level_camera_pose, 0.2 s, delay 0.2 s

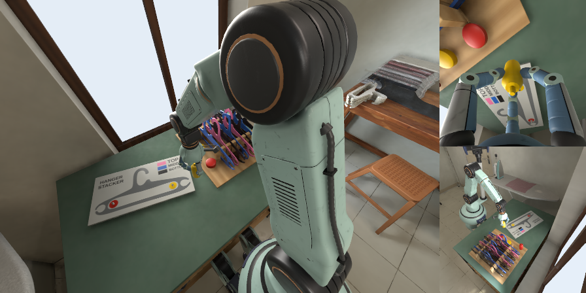R -101 558 368, 0 100 -1, -47 -1 -88, 30, tips 0 -24 146, 20 11 146, -20 12 146. Base. Camera 668, 0 75 66, 100 0 0
R475639342500600499453499412030t500500500i500500500m500500500 B500500500

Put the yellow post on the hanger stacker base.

R457639337499600499531500405016t500510496i486493494m513492493
